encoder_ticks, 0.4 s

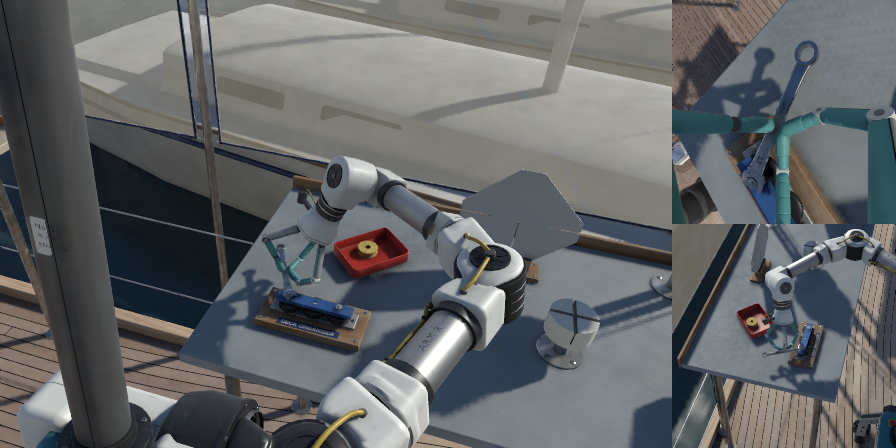R joints 103 29 -102 75 -59 72 -70, 605 32 26, -14 41 -90, 30 -85 -44, 5, tips 0 -18 167, 5 -1 167, -3 0 166. Torso joints 245. Camera -216 -291 855, 77 20 -61, 28 -96 4
3221,2379,891,2905,1377,2864,1251,5,0,-18,167,5,-1,167,-3,0,166,245

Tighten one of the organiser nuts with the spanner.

3234,2441,879,2974,1345,2794,1404,8,0,-1,157,-14,-8,154,13,-7,155,245
